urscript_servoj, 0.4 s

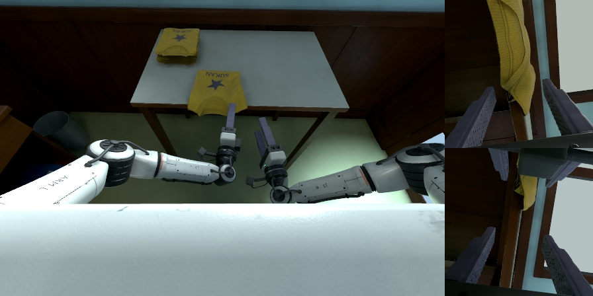R joints 54 34 -123 99 -53 -86 40, 510 -142 757, 99 15 -1, 1 0 100, 70. L joints 51 4 -113 72 -40 -80 32, 578 -38 759, 99 -13 -1, 1 0 100, 70. Torso joints 305. Base. Head 0 60. Camera 137 0 1256, 50 0 -87, 0 -100 0
servoj([0.9390, 0.6005, -2.1551, 1.7347, -0.9250, -1.5050, 0.6900]) # right
rq_move(116) # right
servoj([0.8974, 0.0670, -1.9732, 1.2506, -0.6966, -1.3933, 0.5559]) # left
rq_move(116) # left
set_torso([0.305])
set_base([0.000, 0.000, 0.0000])
set_head([-0.0019, 1.0496])

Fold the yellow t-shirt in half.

servoj([0.9400, 0.6015, -2.1550, 1.7369, -0.9246, -1.5050, 0.6888]) # right
servoj([0.9214, 0.0813, -1.9702, 1.2946, -0.6796, -1.4045, 0.5438]) # left
rq_move(170) # left
